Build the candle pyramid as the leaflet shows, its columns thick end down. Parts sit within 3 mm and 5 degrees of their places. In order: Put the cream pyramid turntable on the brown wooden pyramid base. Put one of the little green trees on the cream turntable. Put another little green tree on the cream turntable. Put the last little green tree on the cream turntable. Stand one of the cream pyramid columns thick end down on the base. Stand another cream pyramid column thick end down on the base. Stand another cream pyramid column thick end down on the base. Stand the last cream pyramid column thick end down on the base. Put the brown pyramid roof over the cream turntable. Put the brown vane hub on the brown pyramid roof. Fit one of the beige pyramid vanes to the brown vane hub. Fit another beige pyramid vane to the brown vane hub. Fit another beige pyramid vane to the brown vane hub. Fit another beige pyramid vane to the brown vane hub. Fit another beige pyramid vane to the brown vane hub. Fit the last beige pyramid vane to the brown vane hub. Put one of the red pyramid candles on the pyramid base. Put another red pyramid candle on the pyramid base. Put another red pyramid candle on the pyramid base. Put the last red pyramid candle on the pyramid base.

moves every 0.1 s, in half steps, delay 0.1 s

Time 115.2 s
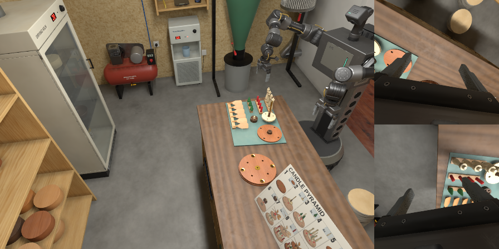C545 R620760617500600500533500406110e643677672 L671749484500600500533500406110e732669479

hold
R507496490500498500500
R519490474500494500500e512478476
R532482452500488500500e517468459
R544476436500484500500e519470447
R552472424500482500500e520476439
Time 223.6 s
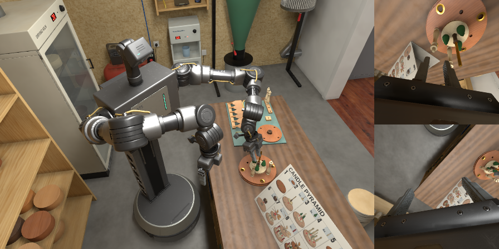C545 R504706381500600500549500587110e445624366 L571761438525594476571500571032e572683511

L540476605e491480613
L542488606
L541496608
L541500608
L541504608
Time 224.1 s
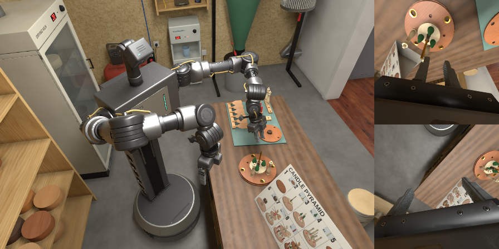C545 R505705381500600500549500587110e445624366 L581754463524594476571500571032e569678539

L543504608
L542506610
L543504608
L541504608500496500500
L541504608500490500500
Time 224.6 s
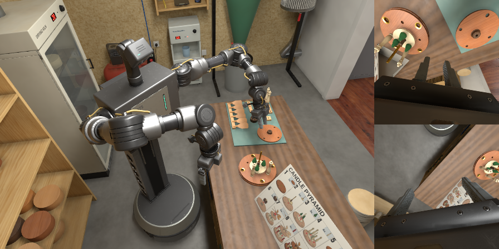C545 R505705381500600500549500587110e445624366 L592756490524594476571500571032e558678563

L543504608500482500500
L543506608500476500500
L542506610500470500500
L542506610500470500500
L542504610500468500500
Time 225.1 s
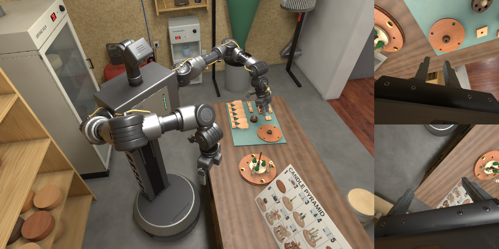C545 R505705381500600500549500587110e445624366 L603757517527594480559500581032e548676578

L544504611501468498500
L542504610501468498500
L542504610500470500500
L542504610500470500500
L543504608502470501500
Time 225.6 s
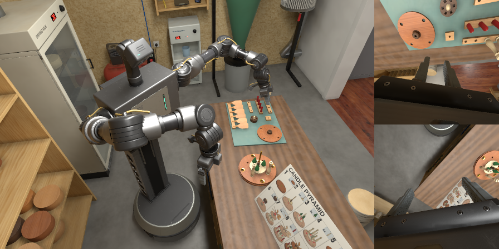C545 R504705381500600500549500587110e445624366 L614758545532594487535501594032e542675584

L540504610503468499500
L541504608501468498500
L540508610501470498500
L541512608500474500500
L537522596502480501500
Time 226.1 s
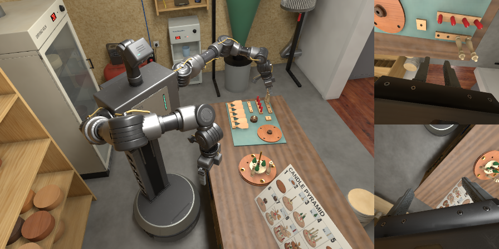C545 R504705381500600500549500587110e445624366 L624759572534594496509501600032e543675583

L532530577502488501500
L519534546503494499500
L510532522
L503518505
L497506501
